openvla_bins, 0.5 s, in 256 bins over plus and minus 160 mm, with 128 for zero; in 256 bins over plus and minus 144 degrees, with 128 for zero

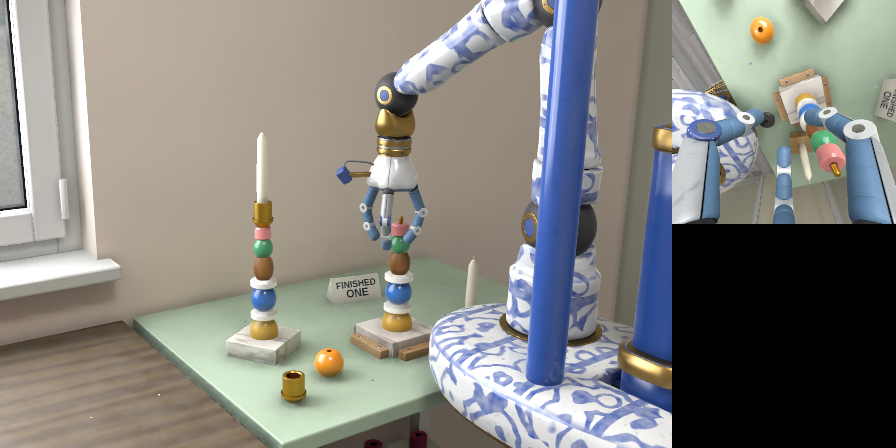R 96 22 1410, -2 96 26, 23 -25 94, 52, tips 0 -34 147, 29 17 146, -29 17 147. Base. Camera 613, 1 -97 -26

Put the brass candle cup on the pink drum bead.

96 176 81 128 111 123 93 128 128 128 128 128 128 128 128 128 128 128 128
